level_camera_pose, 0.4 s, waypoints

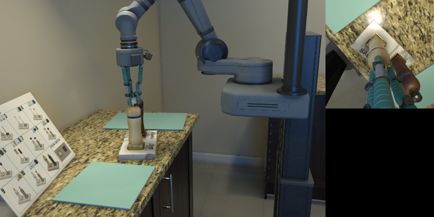R -125 294 1181, 1 100 1, -100 0 9, 26. Base. Camera 512, -1 27 96, 100 4 0
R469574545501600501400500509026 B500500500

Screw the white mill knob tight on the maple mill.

R469574545500600501400500507014
